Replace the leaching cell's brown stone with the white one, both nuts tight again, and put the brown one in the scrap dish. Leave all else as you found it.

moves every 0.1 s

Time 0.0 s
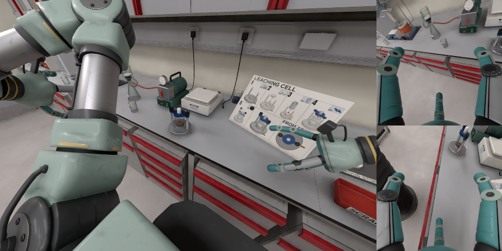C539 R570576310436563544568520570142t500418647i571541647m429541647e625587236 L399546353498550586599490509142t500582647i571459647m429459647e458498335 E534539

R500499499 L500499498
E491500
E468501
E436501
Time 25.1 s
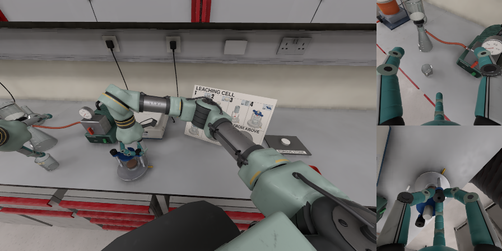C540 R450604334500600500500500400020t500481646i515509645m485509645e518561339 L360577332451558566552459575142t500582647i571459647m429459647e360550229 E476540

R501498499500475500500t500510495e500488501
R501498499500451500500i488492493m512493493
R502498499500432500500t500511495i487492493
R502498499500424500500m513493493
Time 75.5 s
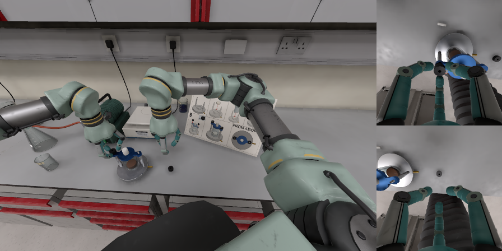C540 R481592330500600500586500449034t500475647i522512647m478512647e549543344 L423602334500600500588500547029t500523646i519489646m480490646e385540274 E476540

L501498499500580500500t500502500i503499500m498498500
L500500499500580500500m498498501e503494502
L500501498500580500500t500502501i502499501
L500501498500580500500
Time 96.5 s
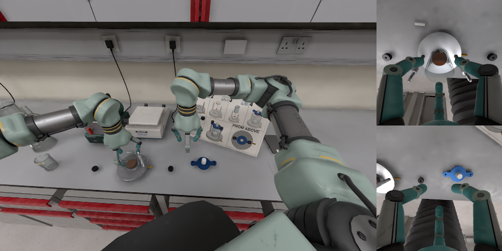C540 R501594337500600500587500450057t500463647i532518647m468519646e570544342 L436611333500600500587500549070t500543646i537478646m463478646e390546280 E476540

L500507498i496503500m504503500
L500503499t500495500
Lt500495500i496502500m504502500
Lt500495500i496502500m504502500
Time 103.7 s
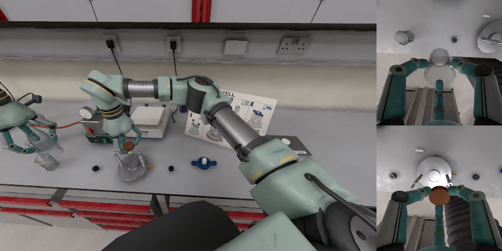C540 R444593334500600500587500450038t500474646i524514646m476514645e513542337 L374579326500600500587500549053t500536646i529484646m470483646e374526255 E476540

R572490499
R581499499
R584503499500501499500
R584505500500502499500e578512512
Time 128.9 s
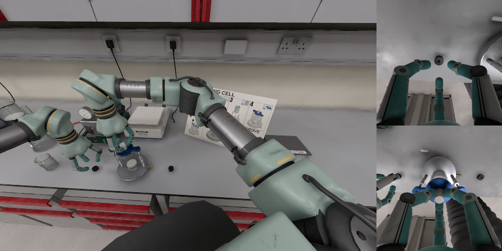C540 R437594334500600500586500450016t500484646i514508646m486508646e507542334 L392621332500600500587500550040t500528647i524486647m476486646e375551264 E476540

R501505499
R501505499
R502505499
R502505499
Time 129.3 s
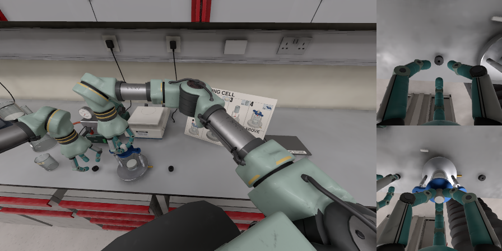C540 R437597334500600500586500450016t500484646i514508646m486508646e507544334 L392621332500600500587500550040t500528647i524486647m476486646e375551264 E476540

R502505499
R502505499
R502505500
R502506500
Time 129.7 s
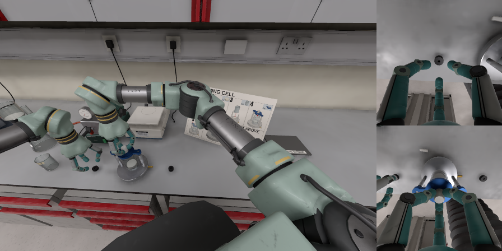C540 R437599334500600500586500450016t500484646i514508646m486508646e507545334 L392621332500600500587500550040t500528647i524486647m476486646e375551264 E476540

R502506500
R502505499
R502505499
R502504499
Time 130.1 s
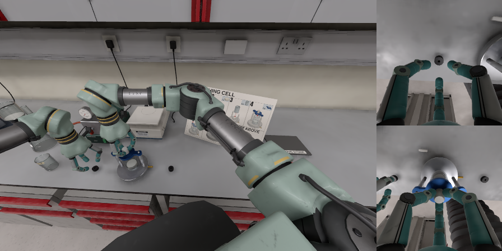C540 R437601334500600500586500450016t500484646i514508646m486508646e507547335 L392621332500600500587500550040t500528647i524486647m476486646e375551264 E476540

R501504499
hold
hold
R502499499t500510495i486492492m514491492 L501503499t500499500i499501500m501500500
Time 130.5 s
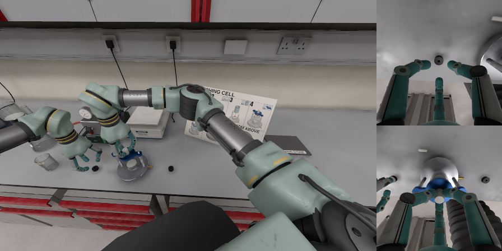C540 R437602334500600500586500450016t500484646i514508646m486508646e507547335 L392621332500600500587500550040t500528647i524486647m476486646e375551264 E476540

Rt500505498i493496497m506496497 L501508499t500497499i496502499m503502499
Rt500499500i501500500m499500500 L501517500t500493498i491505497m508505498
R502498499t500499500i501501500m499501500 L501523500t500500501i499500500m500500501
R502493499t500497500i502502500m498502500 L501524499t500502501i502499501m498499501
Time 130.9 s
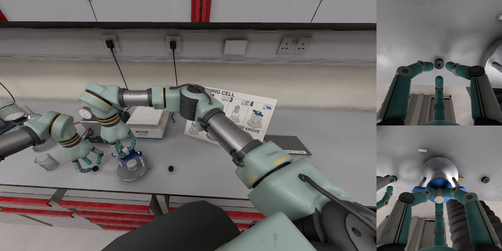C540 R437602334500600500586500450020t500482647i516509647m484509646e507547335 L392626332500600500587500550031t500524646i519489646m480488646e375554265 E476540

R503486499t500501500i499500500m501500500 L501521499
R508476499t500498500i502501500m498501500 L501515499
R517471498t500491500i508504500m493504500 L501509499t500495500i497502500m503502500
R534474497t500490500m492504500e528490512 L502505499i496503500m504502500
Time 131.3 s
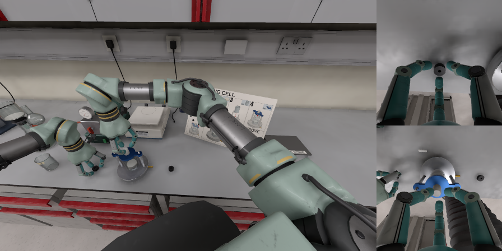C540 R440595334500600500586500450029t500477647i519511647m481512646e509543335 L392632332500600500587500550033t500524647i521488647m478488646e376557265 E476540

R550483496t500493500 L502502499t500494500i495503500m504502500
R563492497i503502500 Lt500495500i495502500m504502500
R570499497 Lm504502500
R570507496 Lt500496498i495503498m505503498
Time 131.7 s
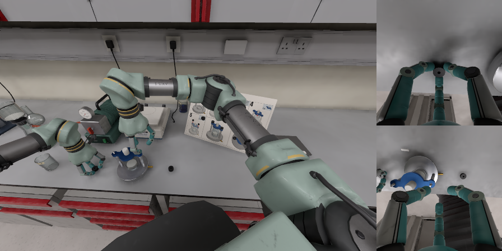C540 R458593333499600501586501450039t500472647i524514647m476514646e525543341 L392632332500600500587500550023t500519647i517490647m483490647e376558265 E476540

R565516495 L501498499t500492496i490506495m510506495
R556531495 L501493499t500491495i488508493m511507494
R546544497 L501484499t500491496
R536554498 L502469499500496500500m511506495
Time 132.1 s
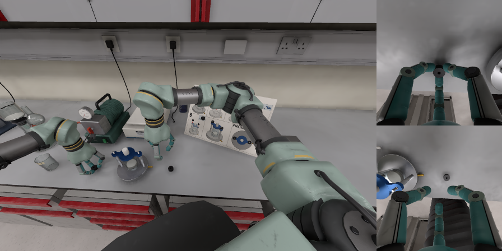C540 R476603331499600500586501450039t500472647i524514647m476514646e543549345 L392630333500600500587500550020t500517646i515491646m484491646e375557265 E476540

R527557498 L505455499500491500500
R518549498e517536499 L510441499500479500500i488507494m512506494
R510537498e507529498 L517432499500468500500t500491496m512507494
R505521498 L525431500500457500500
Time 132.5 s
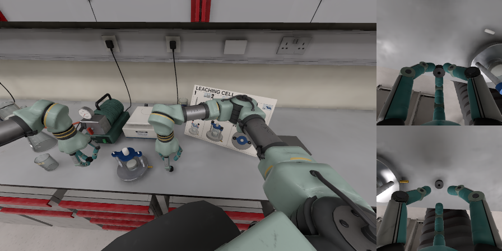C540 R481619331500600500586500450039t500472647i524514647m476514646e550561344 L395612332500600500572500569020t500517646i515491646m484491646e375548264 E476540

L534435500500451500500t500490496
L548448501500447500500t500489495i486508492m514508493
L559462502500447500500t500488495i485509492m515508492
L563478503499451500500
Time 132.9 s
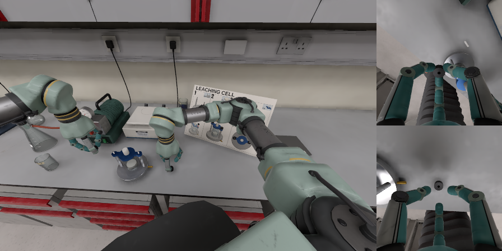C540 R482620331500600500586500450039t500472647i524514647m476514646e551563345 L410596333500600501523500597019t500517646i515491646m484491646e379540268 E476540

L557490503499458500500
L542499502500470500500m514509492e517510521
L526504500500482500500
L512505499500491500500
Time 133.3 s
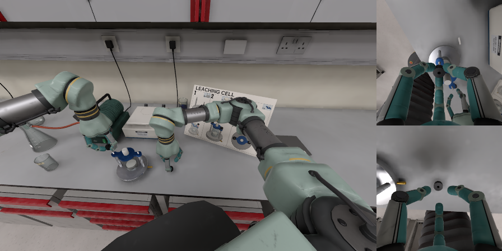C540 R481621331500600500586500450039t500472647i524514647m476514646e550563344 L423595334499600500491500600019t500517646i515491646m484491646e384541274 E476540

hold
hold
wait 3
R500499499
R499499499 L499499498
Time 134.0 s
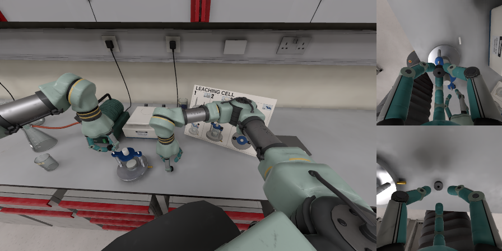C540 R482621331500600500586500450039t500472647i524514647m476514646e550563344 L423596334500600500489500599019t500517646i515491646m484491646e385542275 E476540

hold
hold
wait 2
L501500499
L500501499
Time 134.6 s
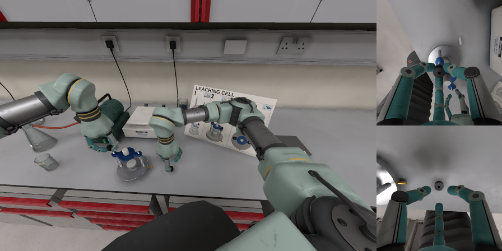C540 R481621331500600500586500450039t500472647i524514647m476514646e550563344 L423596334500600500489500599019t500517646i515491646m484491646e385542275 E476540

L500503499
L500505499
L500506499
L500506499
